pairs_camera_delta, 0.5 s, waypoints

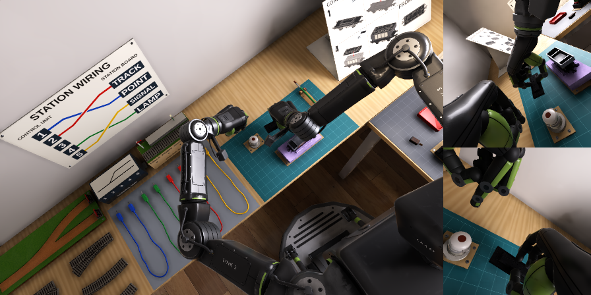R 194 -84 1089, 13 28 95, -46 -83 31, 5, tips 18 32 107, 19 60 108, 6 44 68, -10 40 61, -21 40 55. L 70 -67 1053, 33 17 93, -73 67 14, 0, tips 21 -44 80, 18 -46 124, 6 -43 74, -10 -40 66, -22 -39 60. Base. Camera 1825, -16 -33 -93

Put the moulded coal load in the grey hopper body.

R: position x=+55 y=+37 z=-68 rotation rx=-1.3 ry=-2.8 rz=-8.5 grip=-5 thumb thumb_x=+0 thumb_y=+3 thumb_z=-2 index index_x=+0 index_y=-4 index_z=-3 middle middle_x=+0 middle_y=+0 middle_z=-3 ring ring_x=+0 ring_y=+1 ring_z=-2 little little_x=+0 little_y=+1 little_z=-3 | L: position x=+0 y=+0 z=+0 thumb thumb_x=+0 thumb_y=+0 thumb_z=+0 index index_x=+0 index_y=-1 index_z=+1 middle middle_x=+0 middle_y=+0 middle_z=+0 ring ring_x=+0 ring_y=+0 ring_z=+0 little little_x=+0 little_y=+0 little_z=+0 | base forward=+0 left=+0 turn_left=+0.0
